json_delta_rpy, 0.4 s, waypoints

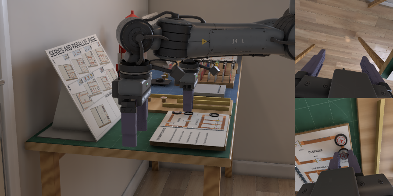R 384 -171 46, 0 0 -100, -1 -100 0, 24. L 429 419 146, 0 0 -100, 0 -100 0, 94. Base. Camera 214 1330 466, 20 -95 -25, -98 -20 0

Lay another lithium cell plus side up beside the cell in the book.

{"right": {"position": {"x": -2.2, "y": 0.5, "z": -8.9}, "rotation": {"roll": 0.1, "pitch": 0.2, "yaw": 0.0}, "grip": 0.36}, "left": {"position": {"x": 0.3, "y": 0.0, "z": 0.1}}}
